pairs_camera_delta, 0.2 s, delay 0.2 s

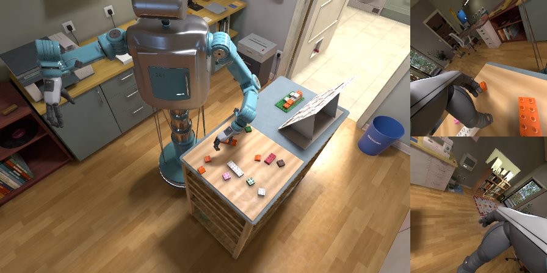R -522 -89 899, 1 60 80, -8 79 -60, 96, tips 15 -12 123, 21 106 124, 4 106 125. L 96 45 1240, 1 60 80, 88 -38 28, 52, tips 15 -13 124, 24 -80 125, 7 -79 125. Base. Camera 1099, -1 -61 -80

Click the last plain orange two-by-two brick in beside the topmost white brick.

R: position x=-1 y=+0 z=+0 rotation rx=+0.0 ry=+0.1 rz=-0.1 | L: position x=-76 y=+43 z=-13 rotation rx=+0.2 ry=+7.5 rz=+10.5 grip=+1 thumb thumb_x=+0 thumb_y=+0 thumb_z=+0 index index_x=+0 index_y=+0 index_z=+0 middle middle_x=+0 middle_y=-1 middle_z=+0 | base forward=+0 left=+0 turn_left=+0.0
